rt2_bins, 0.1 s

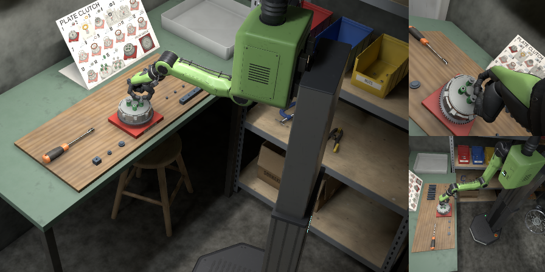R 543 -196 965, 0 0 -100, 99 -12 0, 0, tips 12 36 107, 24 53 109, 6 45 69, -10 41 62. Base. Camera -224 1238 2317, 24 -68 -69, -93 -37 4

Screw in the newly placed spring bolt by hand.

0 128 128 128 128 128 128 255 128 128 128 128 128 128 128 128 128 128 128 128 128 128 128
